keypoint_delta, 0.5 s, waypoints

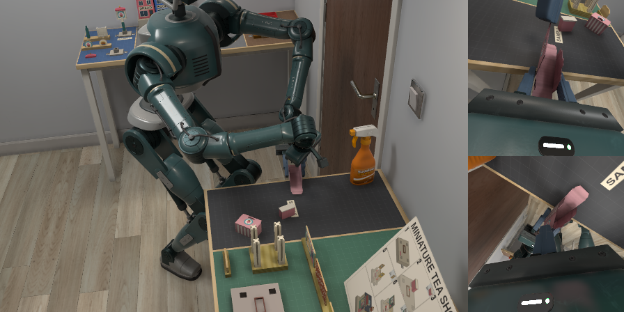R 147 967 1274, 4 86 51, -68 40 -62, 0. L 127 1050 1312, -1 49 -87, -100 -1 0, 40. Base. Camera 1060, -4 59 80, 100 6 0

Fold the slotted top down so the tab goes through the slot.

R430520500576473503581487497 L500500500
